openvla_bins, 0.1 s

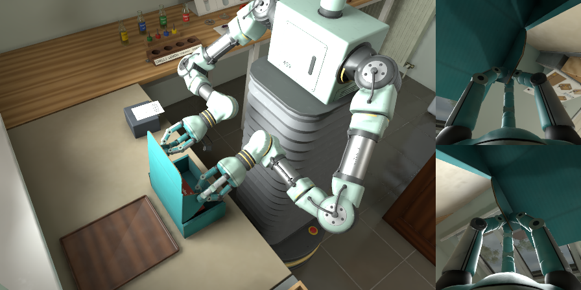R -169 9 1063, -81 57 -13, 6 -13 -99, 0, tips 0 -7 146, 8 5 147, -6 2 145. L -48 147 938, -78 61 -14, 49 74 47, 0, tips 0 8 146, 8 -4 147, -6 -2 145. Base. Camera 989, 2 -66 -75

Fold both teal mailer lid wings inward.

132 129 133 124 126 132 18 128 128 128 128 128 128 128 128 128 132 129 133 127 125 130 17 128 128 128 128 128 128 128 128 128 128 128 128
